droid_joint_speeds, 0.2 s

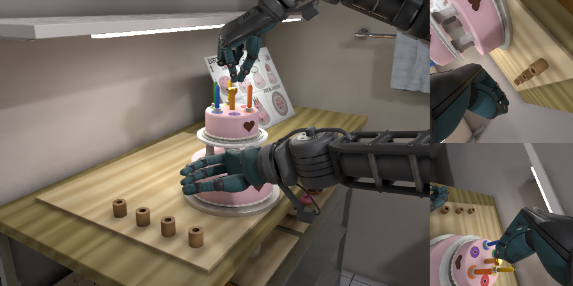R joints 112 12 -99 88 -110 88 -119, 578 8 1152, 5 -34 -94, 99 14 1, 0, tips 14 39 125, 17 51 126, 7 44 73, -10 40 65. L joints 77 58 -98 108 -1 -23 -8, 656 198 994, 96 17 -23, -12 96 25, 0, tips 14 -42 124, 21 -52 126, 4 -51 125, -13 -51 122. Torso joints 357. Base. Camera 597 780 1288, 3 -94 -34, -100 -3 0

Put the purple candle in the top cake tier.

[0.09, 0.38, -0.01, 0.35, 0.04, 0.13, 0.10, 0.89, 0.000, -0.089, 0.005, -0.010, 0.088, 0.006, 0.000, 0.000, 0.006, 0.000, 0.000, 0.006, 0.00, 0.00, 0.00, 0.00, 0.00, 0.00, 0.00, 1.00, 0.000, 0.000, 0.000, 0.000, 0.000, 0.000, 0.000, 0.000, 0.000, 0.000, 0.000, 0.000, 0.000, 0.000, 0.000, 0.00]
